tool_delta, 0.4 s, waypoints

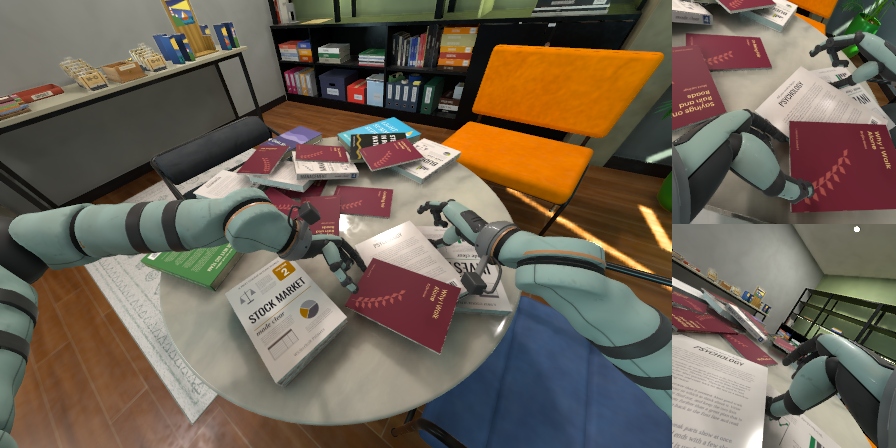R 141 351 307, -40 80 44, -14 -53 83, 31, tips 13 13 105, 12 75 105, 5 37 62. L 2 362 217, 62 56 -55, -27 -50 -82, 40, tips 13 -3 104, 12 -75 105, 5 -36 62. Base. Head 15 24. Camera 1147, -7 72 69, 99 10 0

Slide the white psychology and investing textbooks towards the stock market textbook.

R505491508500501501529t512471495i500501500m500501500 L493507502499500501505t500500500i505490499m500500501 B500499501
